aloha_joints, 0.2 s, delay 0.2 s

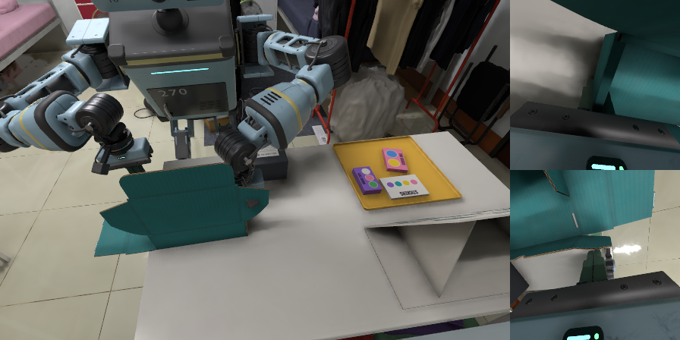R joints 114 36 -74 114 88 -97 77, 463 -117 75, 2 9 -100, 1 -100 -9, 0. L joints 137 27 -114 92 102 -72 62, 550 139 16, -1 1 -100, 2 -100 -1, 9. Torso joints 319. Base. Camera 960 132 586, -69 7 -72, 13 99 -3
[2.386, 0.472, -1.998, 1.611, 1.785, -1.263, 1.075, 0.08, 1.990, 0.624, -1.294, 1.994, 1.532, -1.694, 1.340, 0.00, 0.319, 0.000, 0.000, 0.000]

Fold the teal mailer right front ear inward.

[2.387, 0.471, -1.999, 1.613, 1.780, -1.262, 1.078, 0.00, 1.985, 0.623, -1.299, 1.997, 1.528, -1.693, 1.344, 0.05, 0.319, 0.000, 0.000, 0.000]
